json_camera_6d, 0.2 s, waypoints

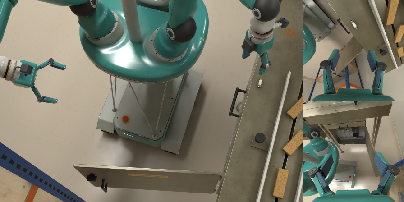R -276 -49 1224, 88 27 40, -19 96 -21, 96. L 323 -119 1257, 8 55 83, 52 69 -51, 69. Camera 2320, -6 -38 -92
{"right": {"position": [-0.276, -0.049, 1.224], "rotation": [0.438, -0.106, -0.893, -0.195, 0.958, -0.209], "gripper": 0.096}, "left": {"position": [0.323, -0.119, 1.257], "rotation": [0.851, -0.472, 0.230, 0.519, 0.689, -0.505], "gripper": 0.069}}

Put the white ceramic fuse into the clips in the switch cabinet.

{"right": {"position": [-0.276, -0.050, 1.224], "rotation": [0.438, -0.106, -0.893, -0.195, 0.958, -0.209], "gripper": 0.096}, "left": {"position": [0.347, -0.093, 1.320], "rotation": [0.951, -0.135, -0.277, -0.012, 0.883, -0.469], "gripper": 0.058}}
